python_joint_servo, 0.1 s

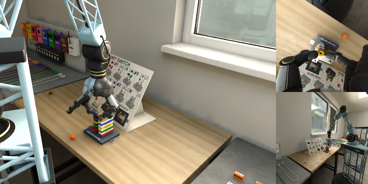R joints 85 19 22 140 -18 24 -96, 229 -372 118, -1 0 -100, 66 75 -1, 22, tips 0 -24 158, 30 125 157, 0 21 160, -30 124 157. Torso joints 550. Camera -610 -166 636, 83 -37 -43, -39 -92 3
arm.servo_j([1.491, 0.324, 0.384, 2.440, -0.317, 0.418, -1.678])
arm.gripper.move(0.022)
arm.move_thumb(0.000, -0.024, 0.158)
arm.move_index(0.030, 0.125, 0.157)
arm.move_middle(0.000, 0.021, 0.160)
arm.move_ring(-0.030, 0.124, 0.157)
torso.move(0.550)

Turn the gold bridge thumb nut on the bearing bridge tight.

arm.servo_j([1.626, 0.347, 0.528, 2.439, -0.423, 0.438, -2.052])
arm.move_index(0.030, 0.124, 0.157)
